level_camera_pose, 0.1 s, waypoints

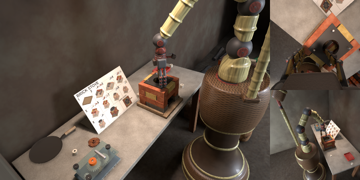R 111 700 1035, 2 100 2, -11 -2 99, 82. Base. Camera 949, -5 59 80, 100 9 0
R528675509502600502489498599082 B500500500

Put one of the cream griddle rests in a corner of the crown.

R528673509502600501489499599082 B500499500
